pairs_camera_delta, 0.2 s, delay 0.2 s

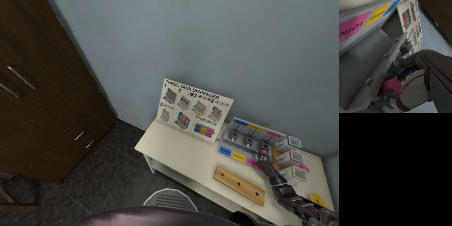R 490 209 630, 44 -73 52, -90 -34 27, 17, tips 12 25 104, 21 53 104, 5 55 105, -8 36 47, -19 35 43. Base. Head 7 52. Camera 731, 0 -62 -79

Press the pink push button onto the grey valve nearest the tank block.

position x=-2 y=+1 z=-3 rotation rx=+0.2 ry=+0.2 rz=+0.3 grip=-14 thumb thumb_x=+2 thumb_y=+14 thumb_z=-4 index index_x=-2 index_y=-5 index_z=-1 middle middle_x=+0 middle_y=-8 middle_z=-2 ring ring_x=+0 ring_y=+0 ring_z=-1 little little_x=+0 little_y=+1 little_z=+0 | base forward=+0 left=+0 turn_left=+0.0
